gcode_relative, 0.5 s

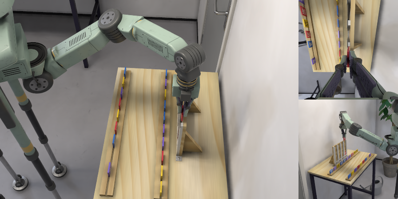R 691 -342 269, 0 0 -100, 92 -39 0, 5. Base. Camera 368 -939 1156, 20 59 -78, 95 -32 0

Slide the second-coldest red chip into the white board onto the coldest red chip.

G91 G1 X1.3 Y1.1 Z-25.6 A-0.2 B0.1 C0.0 S0.0
